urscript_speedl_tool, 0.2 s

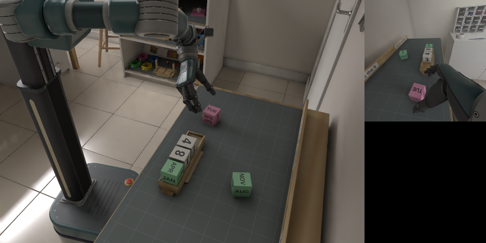R 76 571 764, 55 76 -34, -52 0 -85, 92, tips 15 -7 125, 24 100 126, 7 100 125, -10 40 66, -21 39 60. Base. Camera 658, 0 66 76, 100 -1 0

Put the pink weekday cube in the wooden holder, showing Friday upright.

speedl(in_tool([-0.027, 0.004, 0.086, 0.00, 0.00, 0.00]), a=5)
rq_move(62)
set_thumb([0.000, 0.047, 0.000])
set_index([0.000, -0.048, 0.000])
set_middle([0.000, -0.052, 0.000])
set_ring([0.000, 0.000, 0.000])
set_little([0.000, 0.000, 0.000])
set_base([0.000, 0.000, 0.00])
